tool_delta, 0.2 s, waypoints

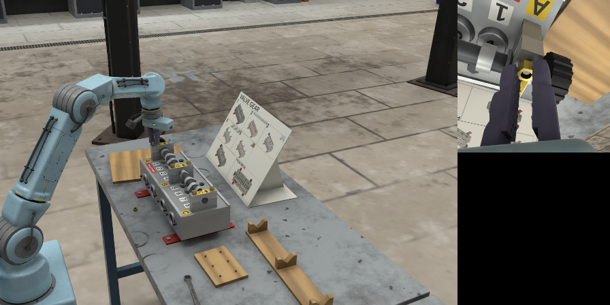R -255 736 1620, -1 100 0, -88 0 48, 12. Base. Camera 922, 1 43 90, 100 -1 0

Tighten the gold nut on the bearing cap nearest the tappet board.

R496498500501500601488 B500499500
